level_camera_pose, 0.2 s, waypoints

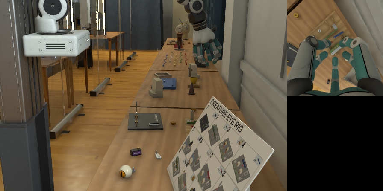R 298 230 1434, 33 94 6, -14 11 -98, 41, tips 0 -29 146, 27 -9 147, 17 23 147, -17 23 147, -27 -9 147. Base. Camera 551, 0 26 96, 100 0 0
R575557608533594506486511402041t500500500i500500500m500500500r500500500l500500500 B500500500

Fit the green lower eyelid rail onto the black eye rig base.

R575563608533594506486511402041
